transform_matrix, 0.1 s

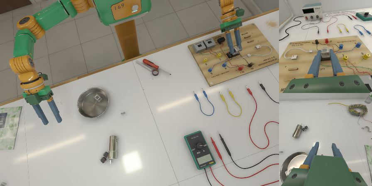R 490 -430 139, 66 -12 -74, -20 -98 -2, 44. L 422 439 37, 86 -1 -52, -1 -100 0, 28. Camera 720 -94 724, -35 3 -94, 32 94 -9
right matrix: 0.722 -0.195 0.663 0.490 -0.155 -0.981 -0.120 -0.430 0.674 -0.016 -0.739 0.139; gripper: 0.044
left matrix: 0.516 -0.012 0.856 0.422 -0.009 -1.000 -0.009 0.439 0.856 -0.003 -0.516 0.037; gripper: 0.028

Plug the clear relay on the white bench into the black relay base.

right matrix: 0.721 -0.196 0.664 0.489 -0.156 -0.981 -0.119 -0.431 0.675 -0.018 -0.738 0.139
left matrix: 0.517 -0.012 0.856 0.421 -0.010 -1.000 -0.008 0.438 0.856 -0.004 -0.517 0.038; gripper: 0.041
